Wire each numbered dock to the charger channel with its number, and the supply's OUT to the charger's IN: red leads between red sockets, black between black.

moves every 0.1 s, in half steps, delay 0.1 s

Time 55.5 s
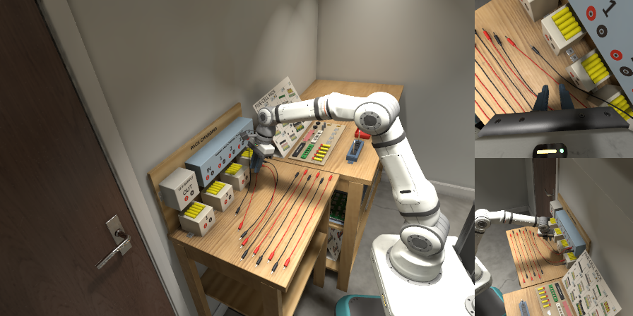C533 R496674485468594492449490586021e585596433

R461518433504460499500
R460522434504460499500
R462532441503460499500
R465542453503462499500
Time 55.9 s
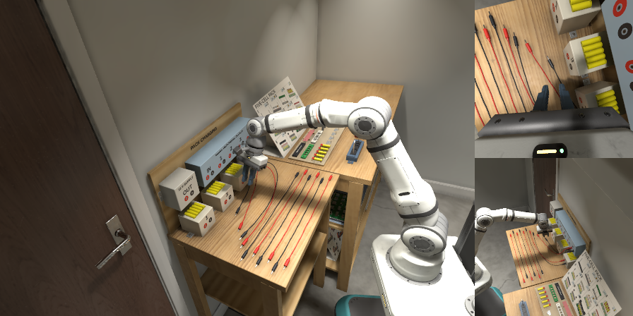C533 R487678472472595486427488567021e579598431

R466552468503462499500
R470560477503464499500
R475560487503470499500
R481550494502478501500
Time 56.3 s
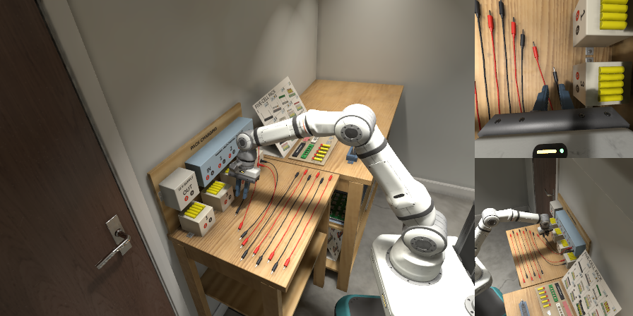C533 R480691465479596481410489543021e569604432

R489534496502486501500
R494520498502492501500
hold
R500500500
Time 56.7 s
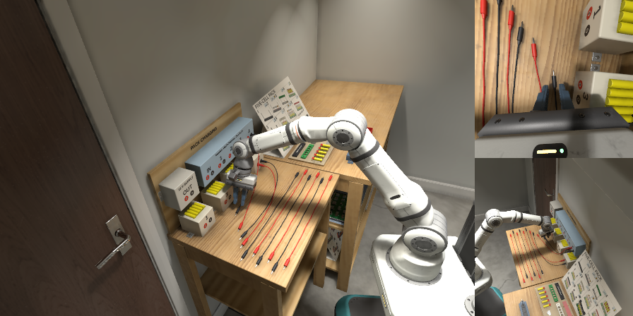C533 R478696464480596480407488536021e566607433

hold
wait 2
R499510497
R495520496
R494528494498502499500
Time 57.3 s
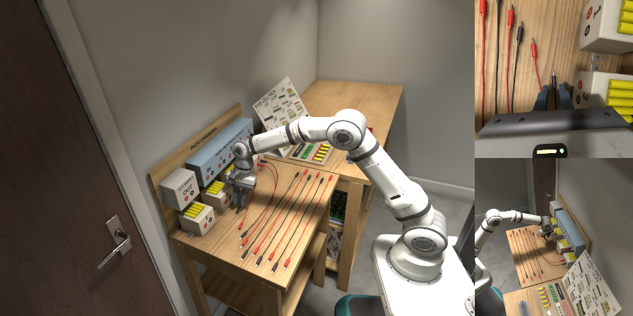C533 R478698464480596480408488536021e565607433

R492530493
R494526494
R497516497
R500506500
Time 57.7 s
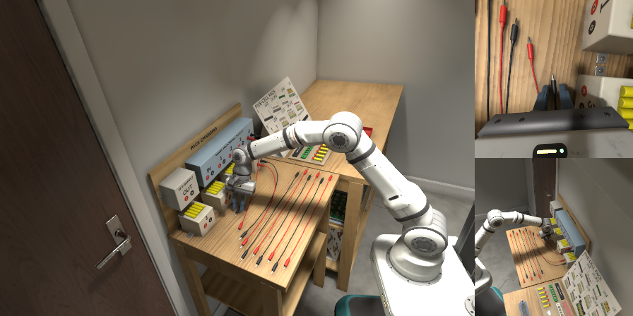C533 R476703463480596480408488537021e563609434

hold
hold
R500500500500500500479
hold
hold
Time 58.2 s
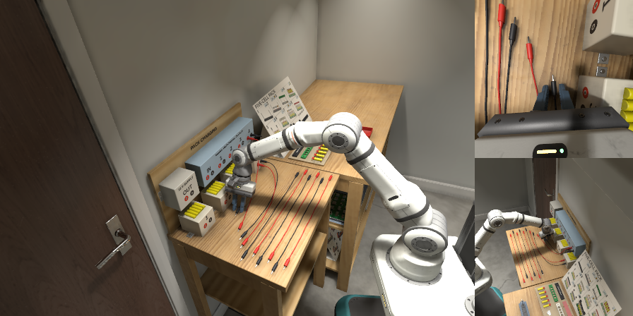C533 R476704463480596480408488537015e563609434

hold
hold
hold
hold
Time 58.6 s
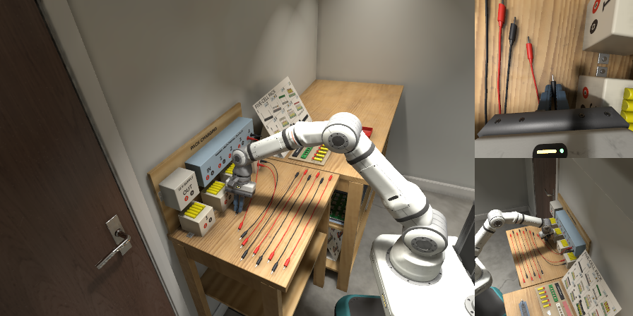C533 R476704463480596480408488537009e563609434

hold
R502494501
R503486503500502500500
R509472505500508500500
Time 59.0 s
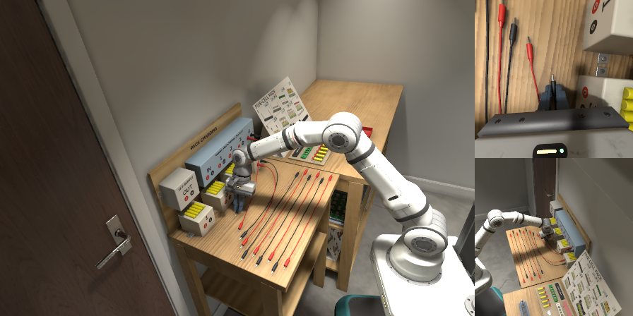C533 R477703463480596480408488537009e563609434

R513460506500516500500
R516450507498524499500
R518444508498530499500
R520442509496536499500
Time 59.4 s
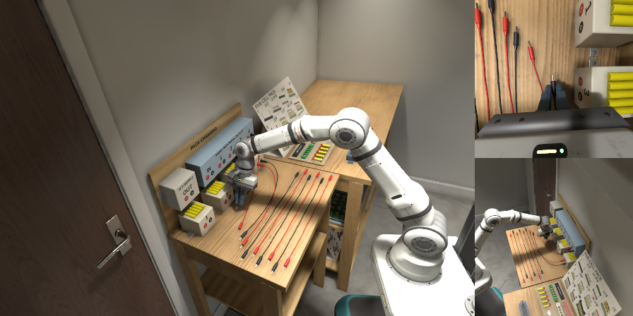C533 R480693465477596483415489552009e569604432

R520440509496538499500
R523446514496538499500
R525456519498538499500
R527468526498538499500
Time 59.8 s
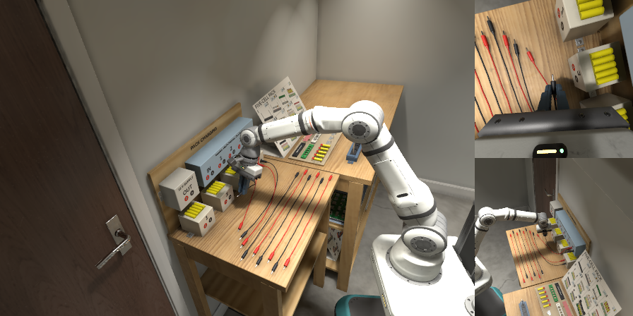C533 R485682468473595487433491573009e577599429

R530478531496538499500
R531486535496540499500
R534492538497540497500
R534494538499538497500
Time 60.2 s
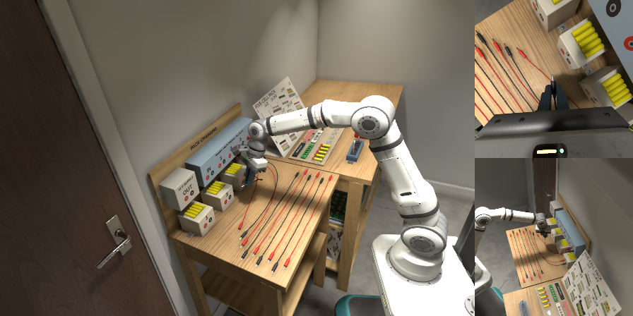C533 R490678473471595492453493588009e581596429

R535494541498538499500
R536494539498538499500
R536492539498538499500
R534494538496538499500
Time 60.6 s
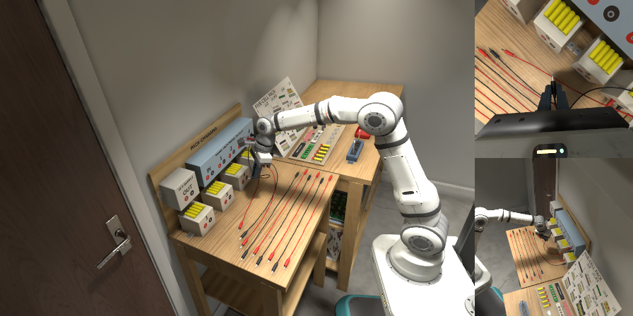C533 R498677483471596500482495598009e586594429

R533496540496540499500
R529498539498540499500
R526502536499538497500
R513512532497538497500
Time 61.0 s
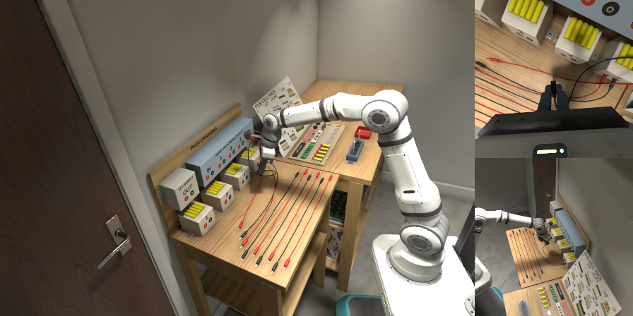C533 R504677490472596505508497600009e589594429

R501526530496538499500
R486540525498538499500
R478548522498536499500
R470554520498532499500
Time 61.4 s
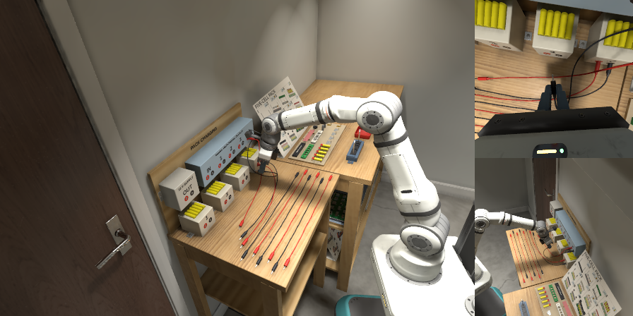C533 R503684496475596511537499593009e584597433

R471556518498528499500
R474548517500520500500
R477538513500512500500
R484526510
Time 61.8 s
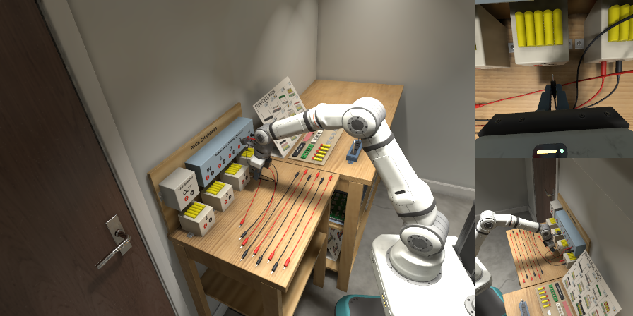C533 R498693500478597513551500586009e578601437

R492514506500502500500
hold
R500500500
hold
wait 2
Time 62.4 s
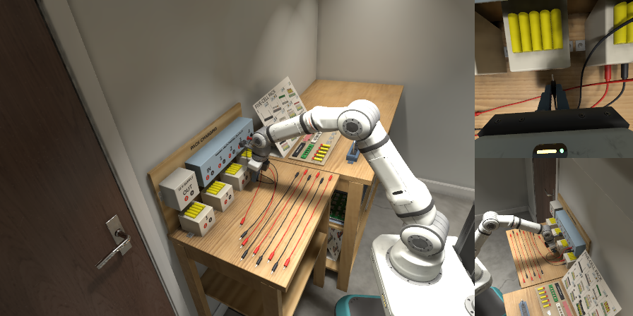C533 R496696500478597514552500585009e576603439

R494500504499500502500
R489500507
R486500510
R485498508
R484498510
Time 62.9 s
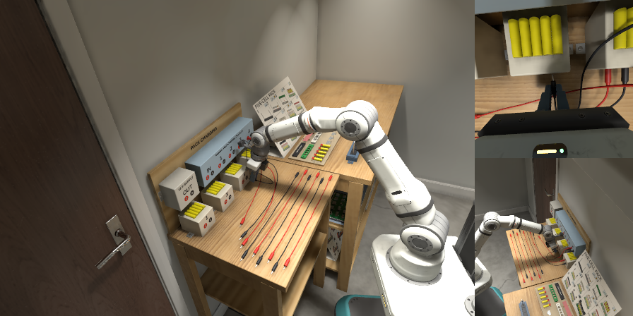C533 R494696502477596513552500585009e574604440

R482502511
R481502513
R481502513
R479502512
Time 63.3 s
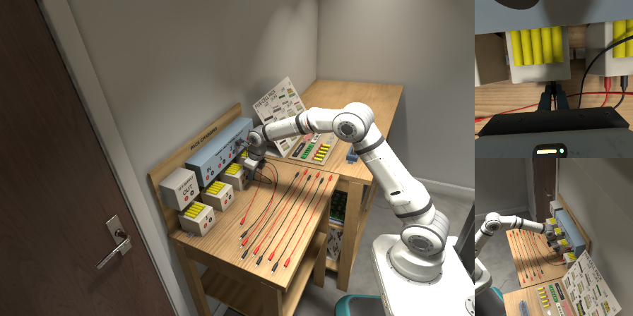C533 R492696503478597512552501585009e572607442

R479502512
hold
hold
R492502504
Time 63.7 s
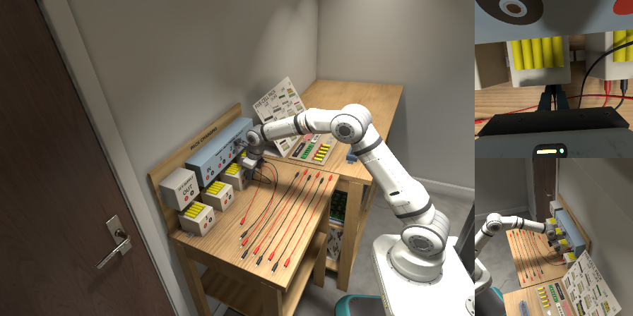C533 R491696504479597512552501585009e571607442

R500502500
R503502499
hold
hold
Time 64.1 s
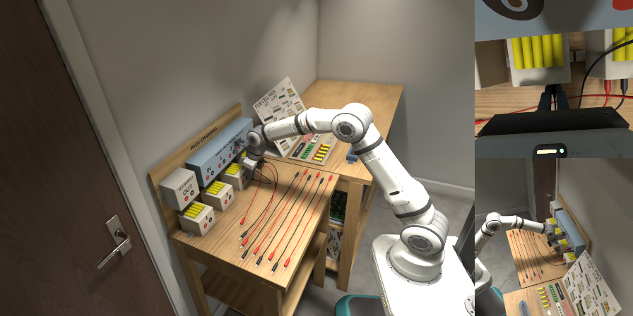C533 R491696504477596514552500585009e572606441

R503502499500500500512
hold
hold
hold
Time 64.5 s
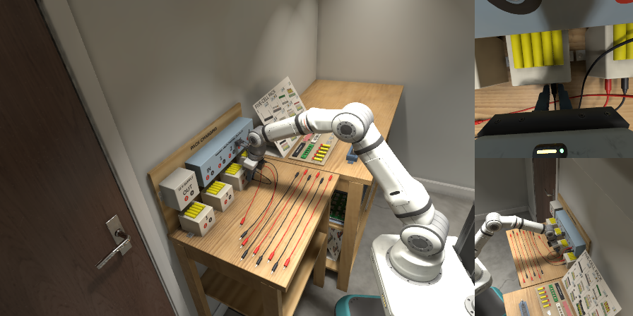C533 R491696503477596514552500585021e572606441

R500498500
R500492500
R503484499500498500500
R511470493500494500500
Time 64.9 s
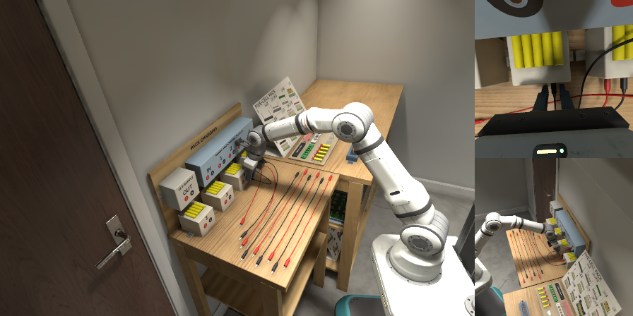C533 R491695503477596514552500586021e573605441

R519458487500488500500
R526446483500478500500
R530440480499470502500
R530438478497464501500
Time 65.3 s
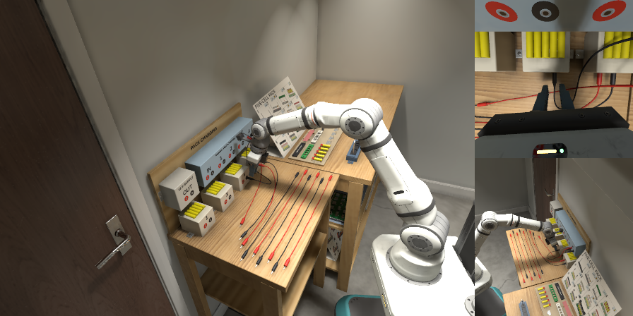C533 R496686501475596511542500591021e577602438

R527438475497462501500
R518450472499462502500
R509464465499462502500
R497484459499460502500
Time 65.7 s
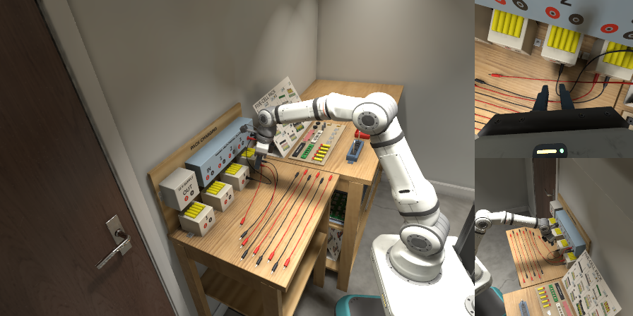C533 R500674494472596502512502599021e585596434

R484498453499460502500
R478506446499462502500
R476510444499462502500
R474512445499460502500
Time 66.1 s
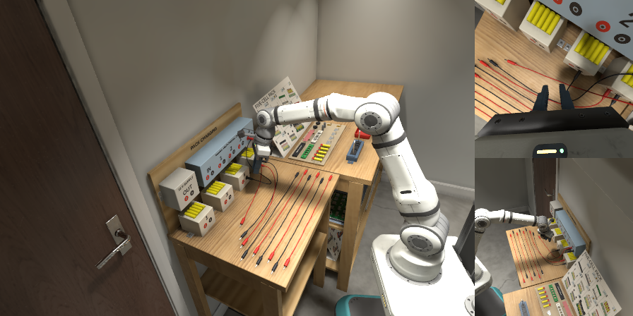C533 R496674483471595494484502599021e584596431

R473512447499460502500
R474510445497462501500
R476510444497462501500
R476510446499460502500
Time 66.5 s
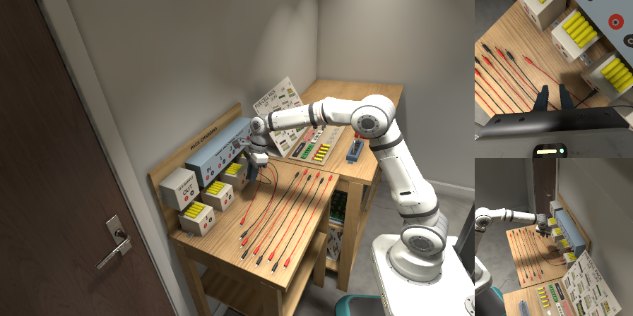C533 R491677472473595485456502590021e581597430

R476512446499460504500
R478514446499462504500
R477516448499462502500
R480522453499462502500
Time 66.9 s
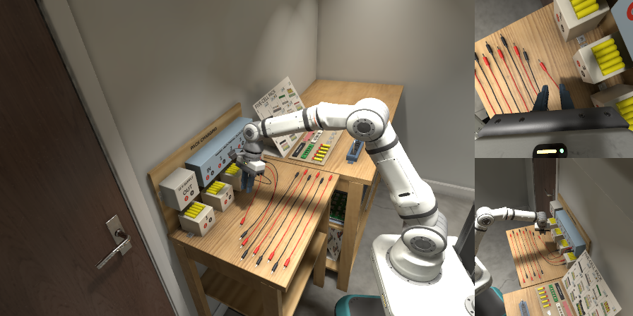C533 R486679462476595478435501576021e578598429

R484532459499460502500
R490544467499462502500
R490552472499462502500
R492554479499468502500
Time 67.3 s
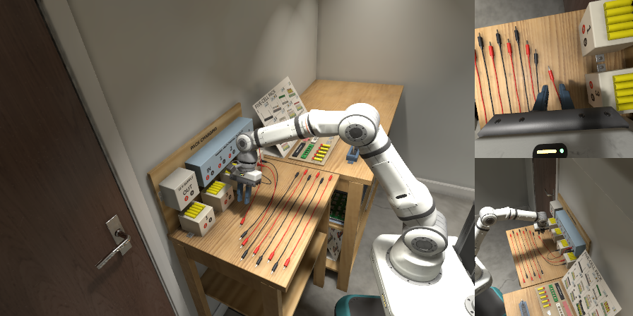C533 R483688453483594471415501552021e570602429

R495546484499474502500
R498534487499482502500
R499522491499488502500
R499510496
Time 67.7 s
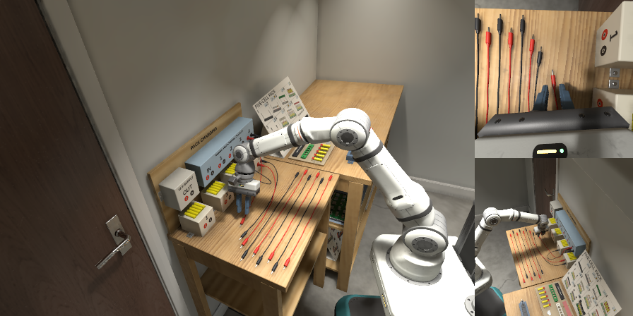C533 R482696450486594469408500539021e567605430

R500502500500498500500
hold
hold
hold
R499508496
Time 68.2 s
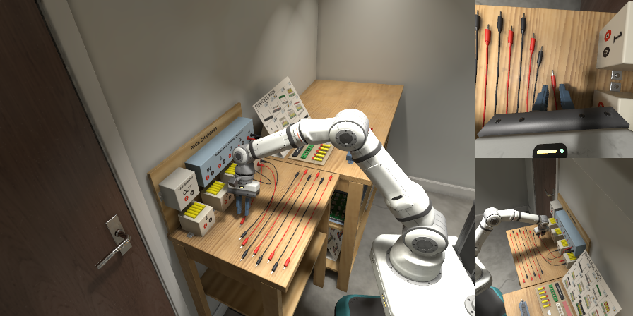C533 R482697450487594468408500538021e566605430

R498518493
R497528491
R497530491
R497526491
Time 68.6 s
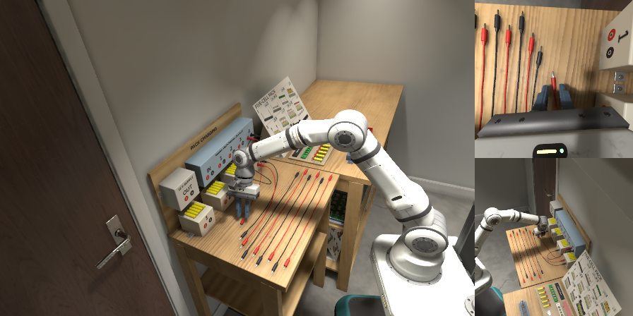C533 R481701449487594468408500538021e565606430

R497516495
hold
hold
R500500500500500500479
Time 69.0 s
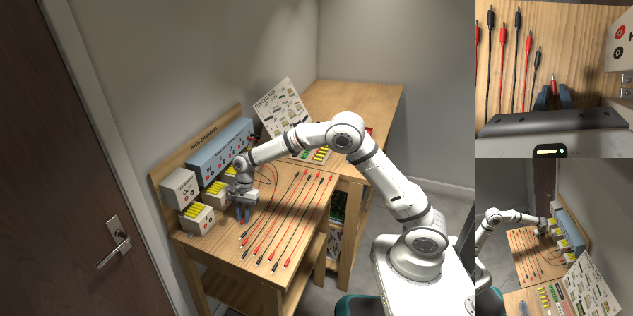C533 R481704448487594468408500538021e564607430

hold
hold
hold
hold
hold
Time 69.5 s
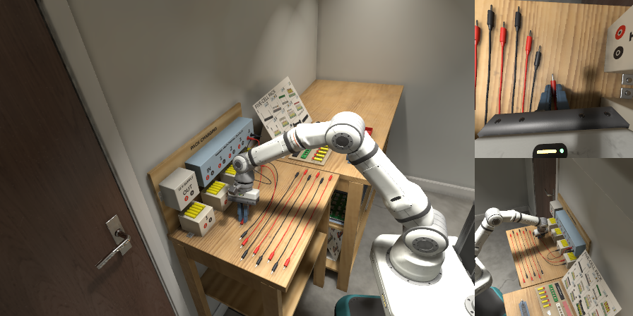C533 R481704448487594468408500538009e564607430

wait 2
R502494501
R503486503500502500500
R503474509500508500500
R504462514500516500500
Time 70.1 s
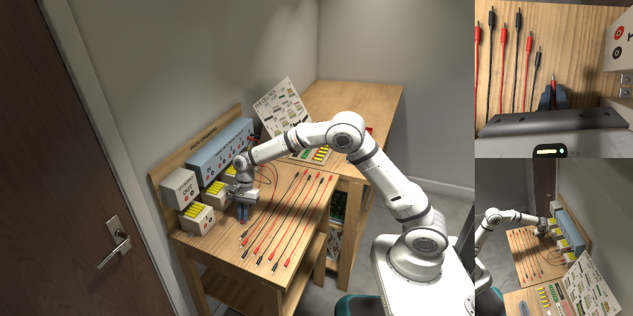C533 R481703448486594468408500539009e564607430

R505452518500524500500
R506444519500530500500
R506442521500534500500
R506444521500536500500
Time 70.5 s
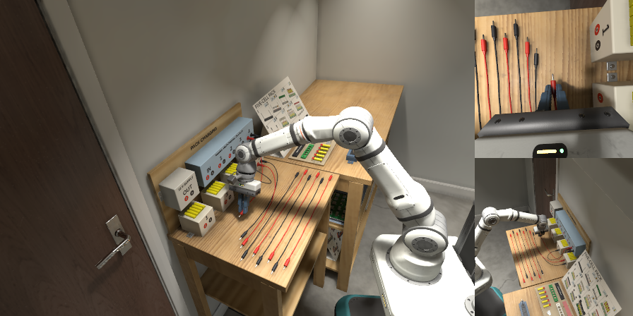C533 R482692452481594472417500556009e571602428

R507450523500538500500
R512458527500538500500
R517470533500538500500
R520480536500538500500
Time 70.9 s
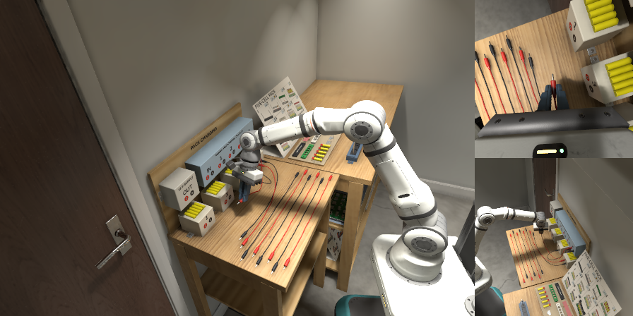C533 R484682458474594478435500576009e578598427

R523490539500538500500
R529496541500538500500
R529498541500538500500
R529498541500538500500
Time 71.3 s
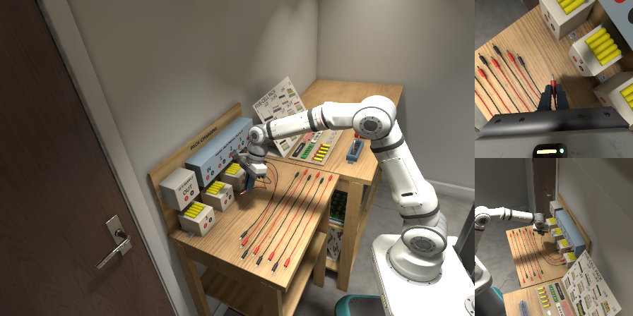C533 R490680466468594486459500591009e583595427

R529498541500538500500
R530498543500538500500
R528498543501538498500
R529498541501538498500
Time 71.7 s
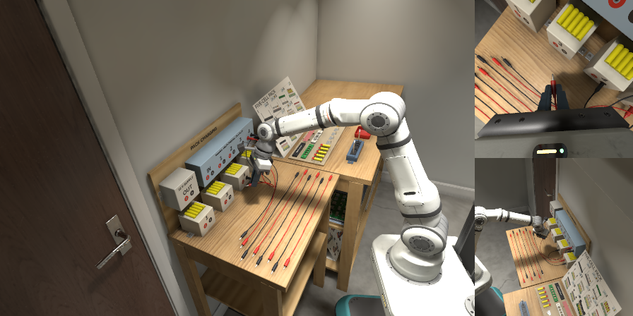C533 R496680475466594495485500599009e587593427

R527500540500538500500
R527502540500538500500
R517510539500538500500
R503518535500538500500
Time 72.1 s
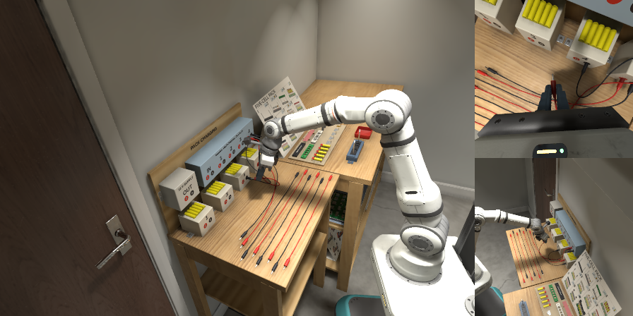C533 R501680482466594503510501600009e590592427

R488530530500538500500
R479538527500538500500
R472546522502534501500
R470548522502528501500
